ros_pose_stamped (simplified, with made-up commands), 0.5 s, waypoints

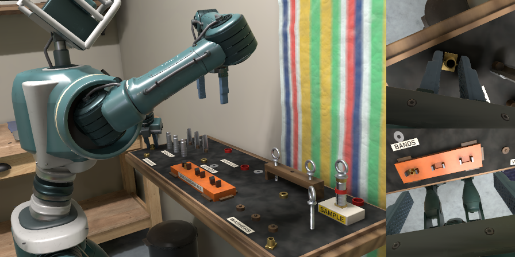R 408 -81 284, 0 0 -100, 0 -100 0, 110. L 395 400 31, 24 32 -92, 81 -59 1, 22. Base. Camera -151 -1025 484, 44 86 -25, 88 -48 -8
right_pose: {position: {x: 0.4085, y: -0.0808, z: 0.2838}, orientation: {x: -1.000, y: 0.000, z: 0.000, w: 0.000}}
right_gripper: {position: 0.1100}
left_pose: {position: {x: 0.3952, y: 0.3998, z: 0.0307}, orientation: {x: -0.872, y: -0.445, z: -0.185, w: 0.090}}
left_gripper: {position: 0.0225}
base: {forward: 0.0000, left: 0.0000, turn_left: 0.000}

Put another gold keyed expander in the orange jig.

left_pose: {position: {x: 0.3948, y: 0.3925, z: 0.0442}, orientation: {x: -0.870, y: -0.448, z: -0.185, w: 0.091}}
left_gripper: {position: 0.0147}
base: {forward: -0.0002, left: 0.0002, turn_left: 0.000}
